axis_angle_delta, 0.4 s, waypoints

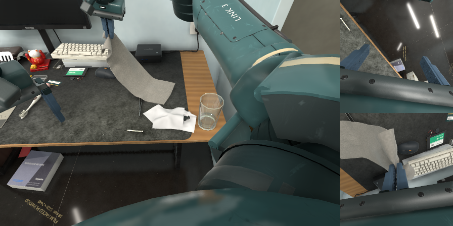R 672 -379 236, 26 -6 -96, 76 63 16, 4. L 416 -25 241, 0 0 -100, 0 100 0, 110. Camera 84 -58 512, 47 -50 -73, -73 -68 0

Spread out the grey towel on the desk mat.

right position: 0.0 5.0 -1.4; rotation: -0.14 0.20 0.97 17.4; gripper: 0.0
left position: 0.0 0.0 0.0
